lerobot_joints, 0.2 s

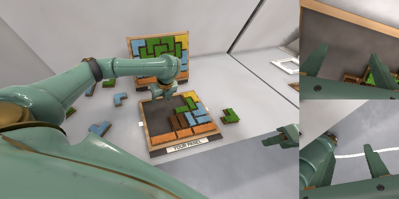R joints 96 72 -92 118 -126 104 -5, 422 -347 97, -1 -1 -100, 31 -95 0, 50. L joints 76 30 -75 109 113 -124 163, 448 106 62, 3 2 -100, 69 -72 1, 72. Torso joints 288. Base. Head 26 54. Camera 152 31 485, 52 25 -81, 43 -90 0
{"right_j1.pos": 95.6, "right_j2.pos": 72.2, "right_j3.pos": -92.1, "right_j4.pos": 117.7, "right_j5.pos": -126.3, "right_j6.pos": 104.0, "right_j7.pos": -5.1, "right_grip.pos": 45, "left_j1.pos": 76.2, "left_j2.pos": 29.6, "left_j3.pos": -75.2, "left_j4.pos": 109.4, "left_j5.pos": 113.0, "left_j6.pos": -124.1, "left_j7.pos": 162.6, "left_grip.pos": 65, "t1.pos": 288.2, "forward.pos": 0.0, "left.pos": 0.0, "turn_left.pos": 0.0, "pan.pos": 25.7, "tilt.pos": 54.4}

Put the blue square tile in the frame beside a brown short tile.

{"right_j1.pos": 94.4, "right_j2.pos": 60.3, "right_j3.pos": -92.7, "right_j4.pos": 106.7, "right_j5.pos": -126.0, "right_j6.pos": 101.4, "right_j7.pos": -8.9, "right_grip.pos": 45, "left_j1.pos": 73.7, "left_j2.pos": 40.6, "left_j3.pos": -72.7, "left_j4.pos": 116.1, "left_j5.pos": 113.8, "left_j6.pos": -123.1, "left_j7.pos": 160.2, "left_grip.pos": 65, "t1.pos": 288.4, "forward.pos": -0.1, "left.pos": 0.1, "turn_left.pos": 0.0, "pan.pos": 25.7, "tilt.pos": 54.4}
